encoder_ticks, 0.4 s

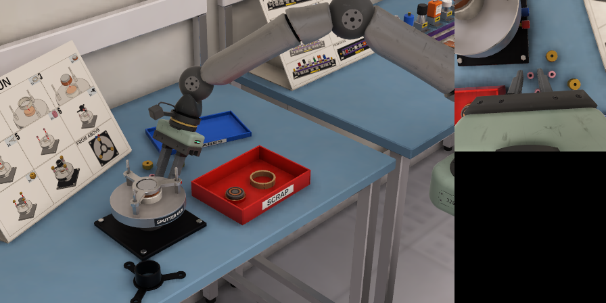R joints 55 54 13 68 16 42 -62, 582 -485 890, 47 2 -88, 4 -100 0, 30. Torso joints 494. Base. Camera 1445 669 1810, -58 -63 -51, -73 68 -2
2677,2663,2199,2818,2231,2525,1343,30,494,0,0,2048

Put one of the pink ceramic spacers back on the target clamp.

2679,2675,2201,2821,2232,2511,1337,30,494,0,0,2048
